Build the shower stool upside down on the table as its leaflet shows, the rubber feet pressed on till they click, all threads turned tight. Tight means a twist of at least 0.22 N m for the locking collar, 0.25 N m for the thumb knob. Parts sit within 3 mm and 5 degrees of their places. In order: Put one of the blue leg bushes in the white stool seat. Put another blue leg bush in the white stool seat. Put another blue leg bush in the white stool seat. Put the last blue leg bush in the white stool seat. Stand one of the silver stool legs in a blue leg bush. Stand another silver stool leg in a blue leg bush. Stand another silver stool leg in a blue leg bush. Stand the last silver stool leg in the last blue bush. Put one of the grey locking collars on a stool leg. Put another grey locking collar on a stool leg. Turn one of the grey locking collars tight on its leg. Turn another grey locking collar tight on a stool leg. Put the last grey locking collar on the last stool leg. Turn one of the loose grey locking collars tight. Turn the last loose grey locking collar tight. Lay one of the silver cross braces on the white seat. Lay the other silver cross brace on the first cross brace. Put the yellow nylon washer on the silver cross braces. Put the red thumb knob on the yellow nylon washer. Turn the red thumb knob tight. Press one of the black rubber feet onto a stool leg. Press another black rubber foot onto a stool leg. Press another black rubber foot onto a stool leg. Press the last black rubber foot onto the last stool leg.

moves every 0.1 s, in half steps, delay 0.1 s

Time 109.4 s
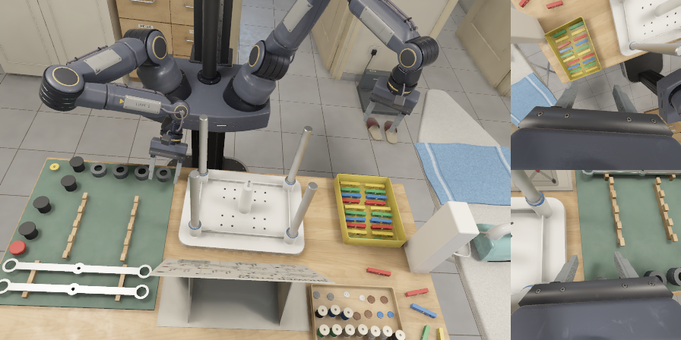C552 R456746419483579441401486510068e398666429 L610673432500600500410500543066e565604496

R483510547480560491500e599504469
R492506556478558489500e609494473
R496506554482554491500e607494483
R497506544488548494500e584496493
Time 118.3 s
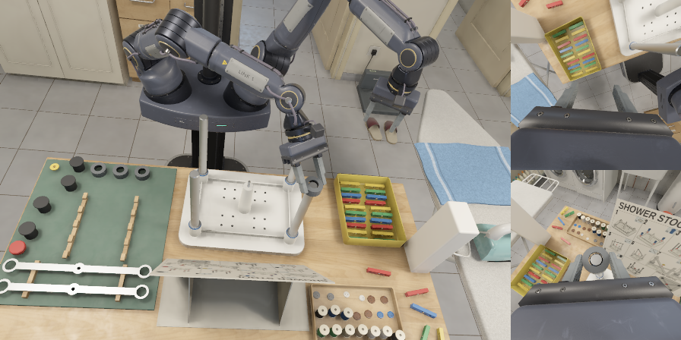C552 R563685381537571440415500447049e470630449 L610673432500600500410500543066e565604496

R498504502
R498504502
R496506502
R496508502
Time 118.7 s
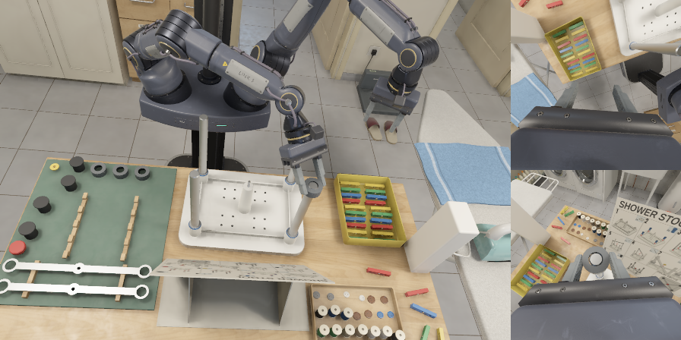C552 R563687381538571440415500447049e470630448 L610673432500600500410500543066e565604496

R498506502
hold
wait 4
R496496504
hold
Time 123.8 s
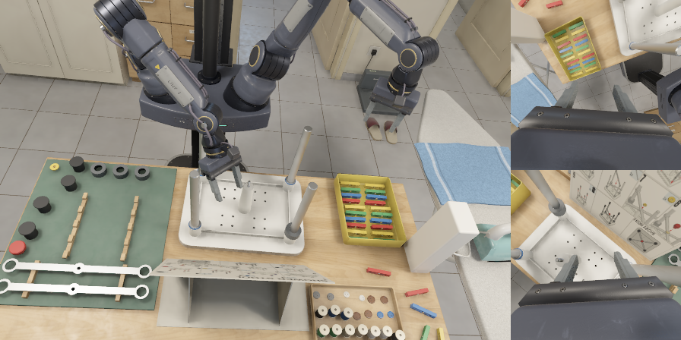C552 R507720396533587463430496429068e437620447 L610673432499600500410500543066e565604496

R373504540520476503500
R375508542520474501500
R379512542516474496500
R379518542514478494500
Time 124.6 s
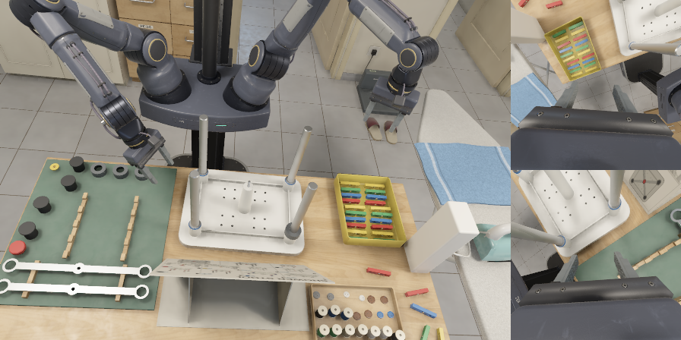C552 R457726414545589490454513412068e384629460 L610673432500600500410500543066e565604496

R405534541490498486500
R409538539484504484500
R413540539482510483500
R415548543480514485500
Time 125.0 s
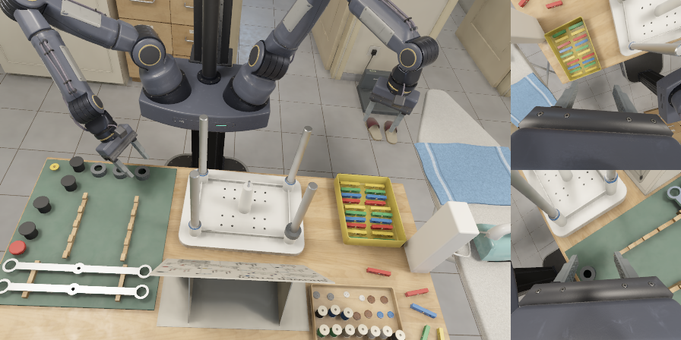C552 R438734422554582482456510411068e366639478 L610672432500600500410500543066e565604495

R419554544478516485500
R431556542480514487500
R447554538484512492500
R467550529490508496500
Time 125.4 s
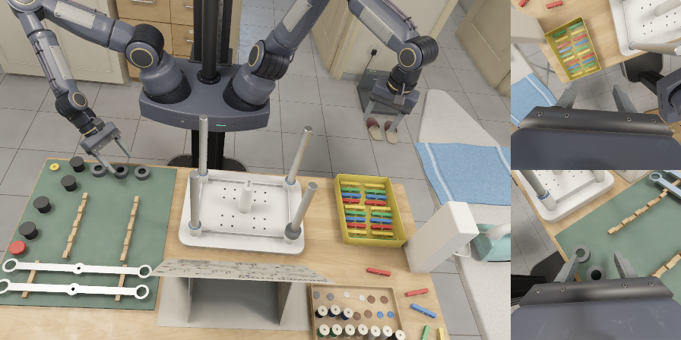C552 R422745431559572465447502415068e354655503 L610672432500600500410500543066e565604495

R488538516
R498522506
R500506502
hold
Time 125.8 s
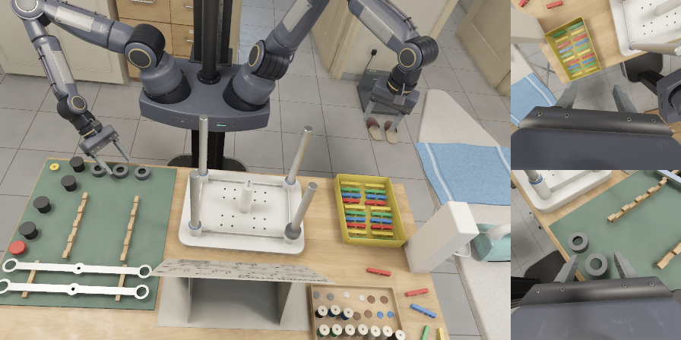C552 R419752434559571461445500416068e351664511 L610672432500600500410500543066e565604495

hold
hold
hold
R502500500
hold
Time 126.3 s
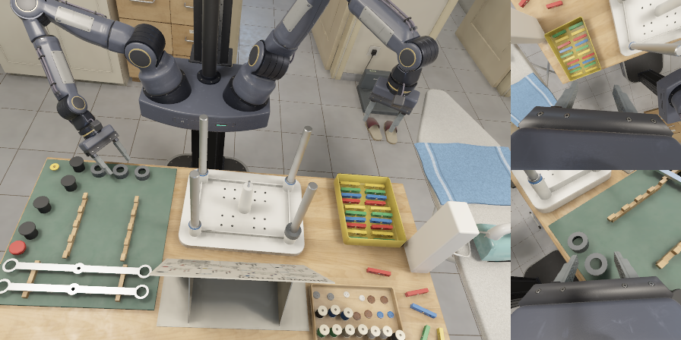C552 R419752434559571461445500416068e351664510 L610672432500600500410500543066e565604495

hold
hold
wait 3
R502518504
R502536506
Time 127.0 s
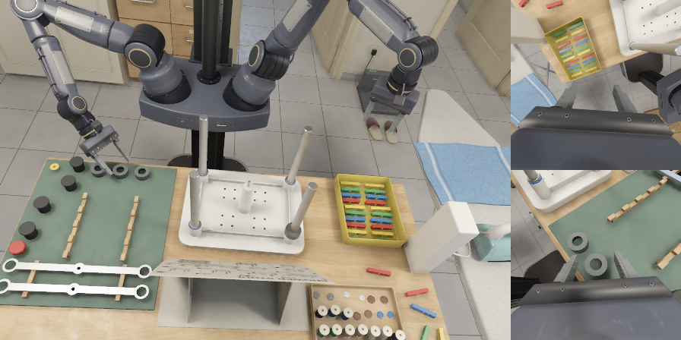C552 R419752434559571461445500416068e351664510 L610672432500600500410500543066e565604495

R502542504
R500534502
R500520502
hold
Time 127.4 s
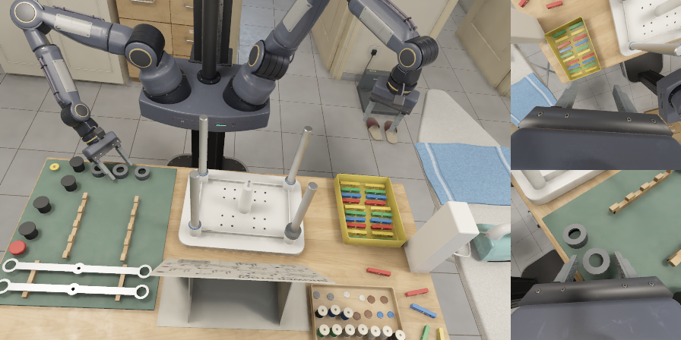C552 R420760434559571461445500416068e350670508 L610672432500600500410500543066e565604495

hold
R500498502500500500465
hold
hold
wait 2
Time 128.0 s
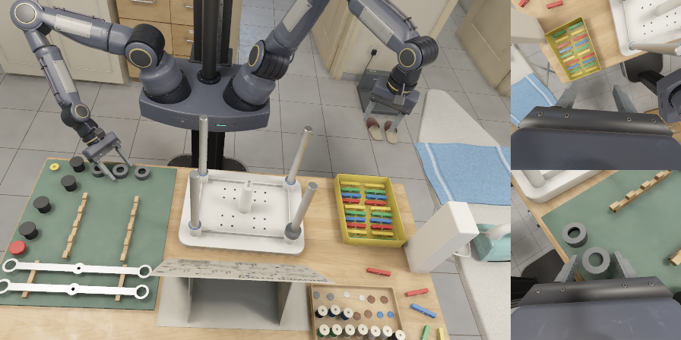C552 R420760434559571461445500416059e350671508 L610672432500600500410500543066e565604495

hold
hold
hold
R500472502
R502442496
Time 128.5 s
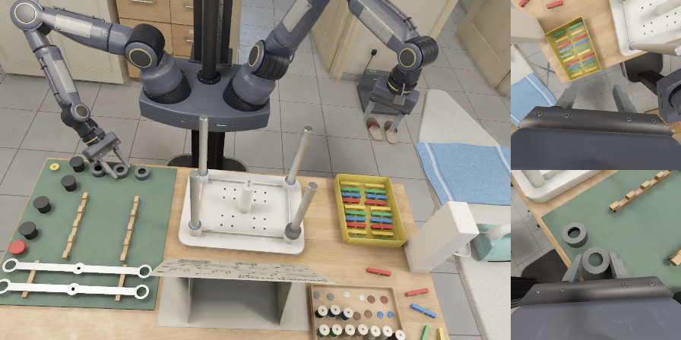C552 R420760434559571461445500416049e350671508 L610672432500600500410500543066e565604495

R513418466500504500500
R528410435502510498500
R545408417504514498500
R557410416504518498500
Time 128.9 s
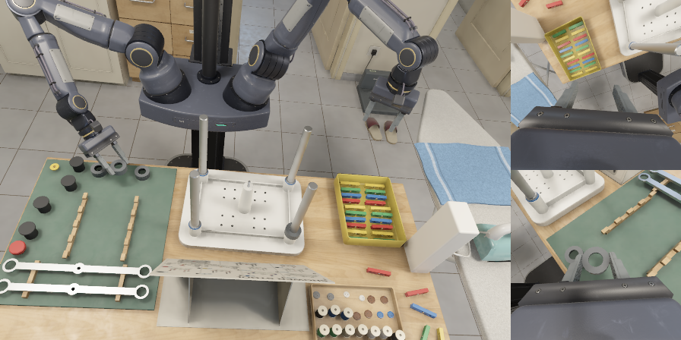C552 R423743425557571460441502419049e353657503 L610672432500600500410500543066e565604495

R566408422502520496500
R576406430502522494500
R584408444500520494500
R591410457498516494500
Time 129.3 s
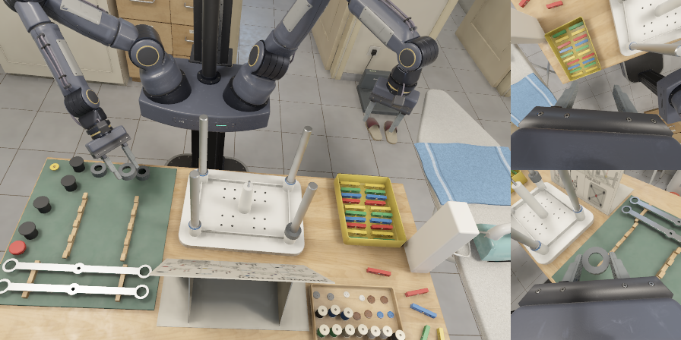C552 R437724409553571454430505429049e365636485 L610672432500600500410500543066e565604495

R597412469496512494500
R599418481496508496500
R596428493494502496500
R598432501492498496500
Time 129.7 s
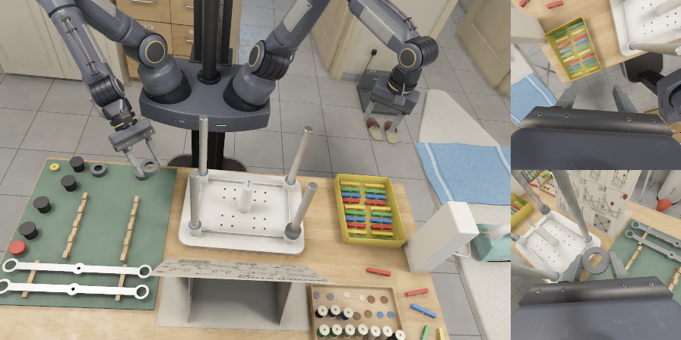C552 R457707402551568448425506434049e385618478 L610672432500600500410500543066e565604496

R600438511492492496500
R598442517492490496500
R599446523492488498500
R601450529492486498500
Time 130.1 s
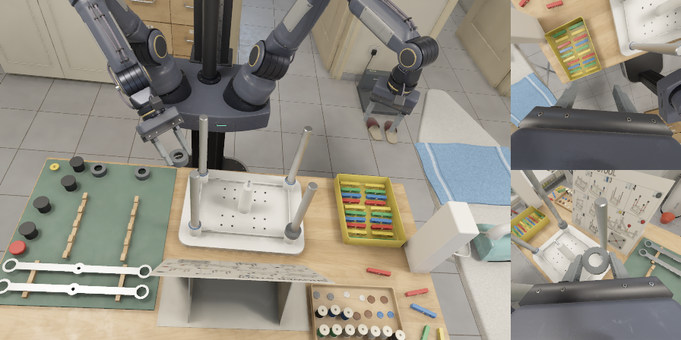C552 R478694404556564447428505431049e400609478 L610672432500600500410500543066e565604496

R599454533492484498500
R601456539494482498500
R601462543496482500500
R605464545496482502500
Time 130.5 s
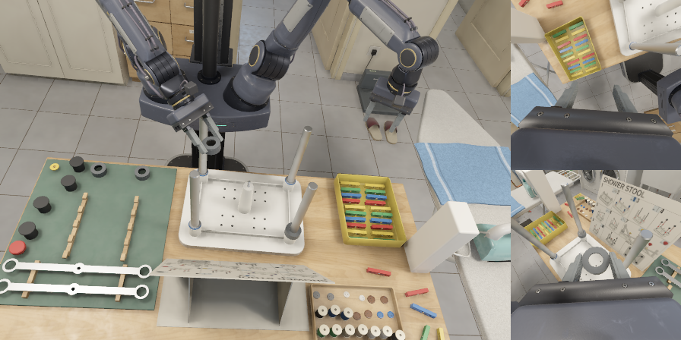C552 R499685410562561451437502423049e412604479 L610673432500600500410500543066e565604496

R605466547498484504500
R607470549500486504500
R612472553502488506500
R618474554504492508500
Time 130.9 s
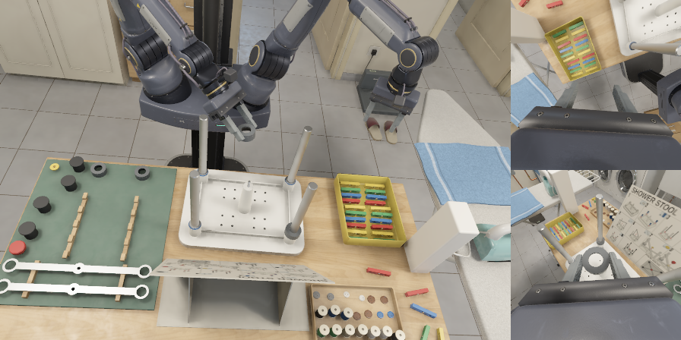C552 R522679419565563457445500416049e426601481 L610673432500600500410500543066e565604496

R622476554504494508500
R619480550504496508500
R607486539504498506500
R593490529504500504500
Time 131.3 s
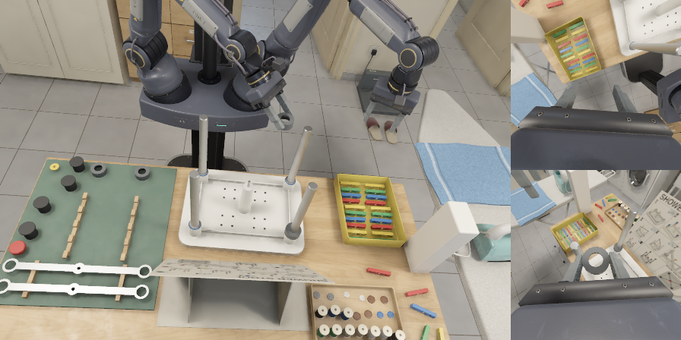C552 R548675428562568462449499414049e447601485 L610673432500600500410500543066e565604496

R575496520504500502500
R558500514
R536514509
R516522504500500500500
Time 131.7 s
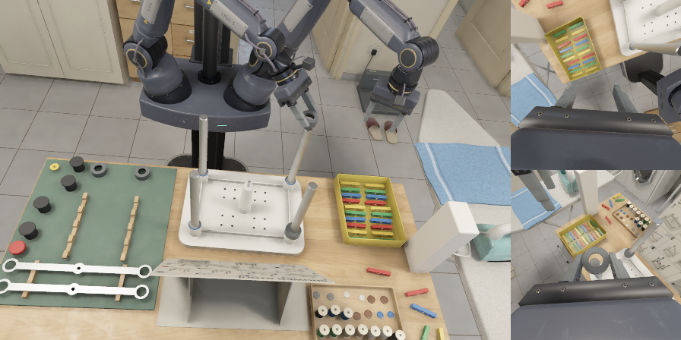C552 R563675431561570463448500414049e461604486 L610673432500600500410500543066e565604496

R502516502
hold
R496500502
hold
hold
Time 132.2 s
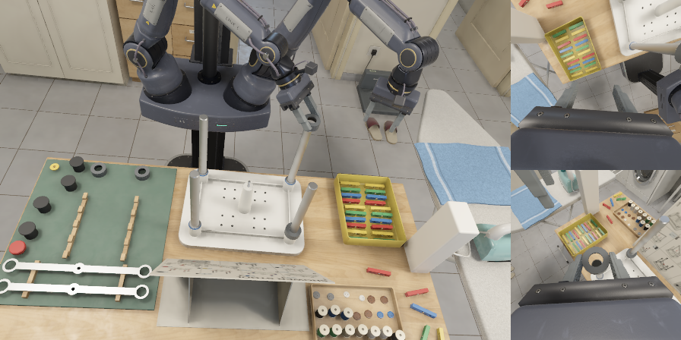C552 R564678432561570463448500414049e464605485 L610673432500600500410500543066e565604496

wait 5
R496496504
hold
hold
hold
R496512502
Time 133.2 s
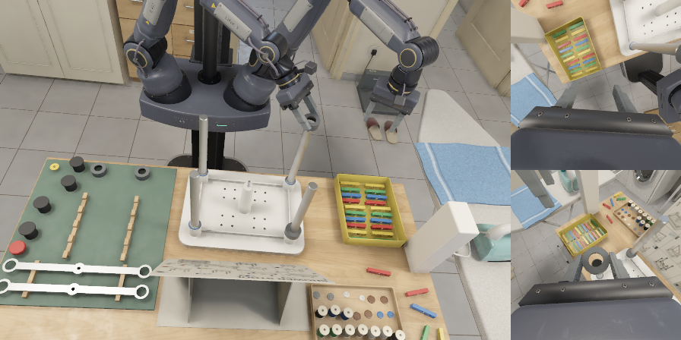C552 R564678432561571463448500414049e464605485 L610673432500600500410500543066e565604496

R496526504
R496532504
R496524504
R496516502
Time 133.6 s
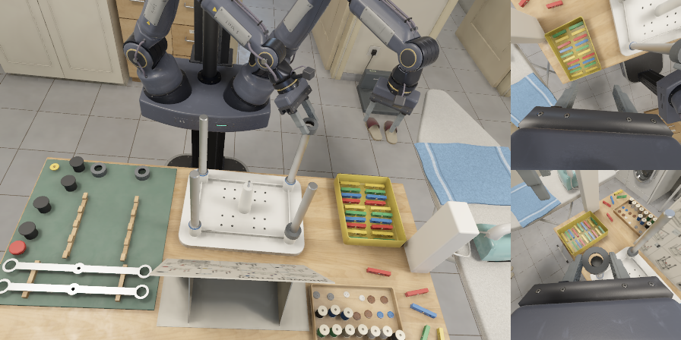C552 R564683432561571463448500414049e465606485 L610673432500600500410500543066e565604496

R496508502
hold
R498500502
R498500502
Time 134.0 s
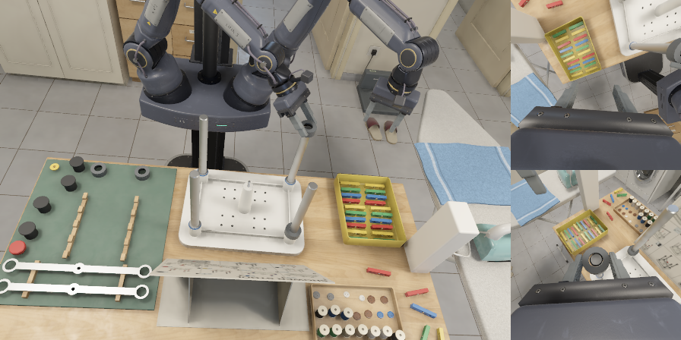C552 R564685432561571463448500414049e466606485 L610673432500600500410500543066e565604496

R498502502
R498502502
R498502502
R498504502
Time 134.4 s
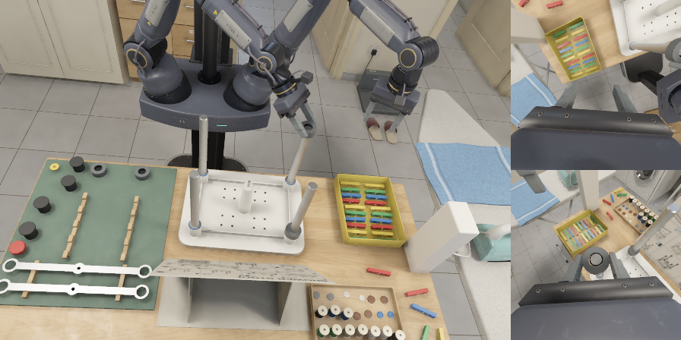C552 R564685432561571463448500414049e467606485 L610673432500600500410500543066e565604496

R498506502
R498508502
R496508504
R496506504
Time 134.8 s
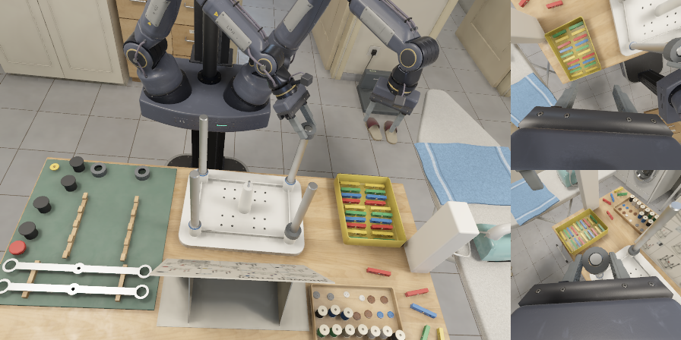C552 R564687432561571463448500414049e467607485 L610673432500600500410500543066e565604496

hold
hold
hold
R498524502
R498554502
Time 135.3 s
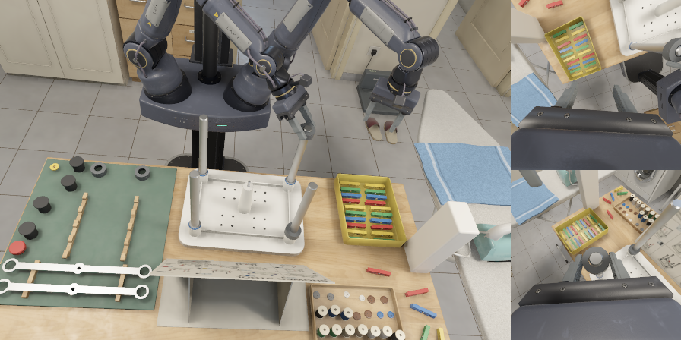C552 R564688432561571463448500414049e468607485 L610673432500600500410500543066e565604496

R498584502
R498598502
R498606502
R498610502
